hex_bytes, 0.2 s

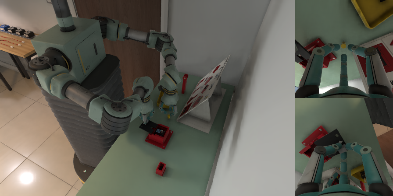R -34 785 658, 0 100 -2, 3 2 100, 13, tips 0 -14 146, 12 7 146, -13 7 146. L 100 790 716, 0 100 0, 45 0 89, 25, tips 0 20 146, 17 -10 147, -18 -10 146. Base. Camera 860, -2 69 73, 100 3 0

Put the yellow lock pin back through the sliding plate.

7DC7C38127D88307A2FFF800800800800800800800800800800800800800800800D2B800800800800800800800800800800800800
